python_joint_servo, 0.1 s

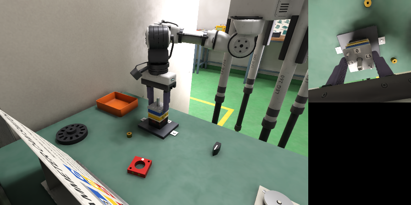R joints 52 95 -84 114 -83 94 -140, 681 45 96, -1 0 -100, 39 -92 0, 55. Torso joints 627. Base. Camera 945 510 390, -41 -78 -47, -88 48 -1
arm.servo_j([0.903, 1.660, -1.463, 1.998, -1.440, 1.635, -2.440])
arm.gripper.move(0.055)
torso.move(0.627)
base.move(0.000, 0.000, 0.000)

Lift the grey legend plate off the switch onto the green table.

arm.servo_j([0.903, 1.661, -1.461, 1.998, -1.438, 1.636, -2.441])
arm.gripper.move(0.045)
